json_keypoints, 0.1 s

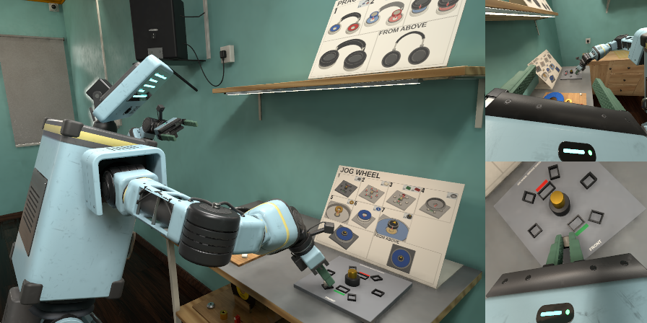R 458 -546 41, 49 -25 -84, -46 -89 0, 13. L 409 103 418, 19 -98 -7, -92 -15 -36, 110. Base. Camera -220 -1069 538, 60 78 -19, 78 -62 -5
{"right": {"points": [399.4, -516.3, 141.4, 465.4, -531.9, 41.0, 450.4, -561.1, 41.1]}, "left": {"points": [386.4, 220.8, 426.5, 348.8, 93.5, 395.1, 468.6, 112.9, 441.7]}, "base": [0.0, 0.0, 0.000]}

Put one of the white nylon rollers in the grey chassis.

{"right": {"points": [399.3, -516.2, 136.3, 462.4, -537.5, 36.0, 453.3, -555.3, 36.1]}, "left": {"points": [386.2, 221.1, 426.5, 348.7, 93.7, 395.1, 468.4, 113.2, 441.8]}, "base": [0.0, -0.1, 0.000]}
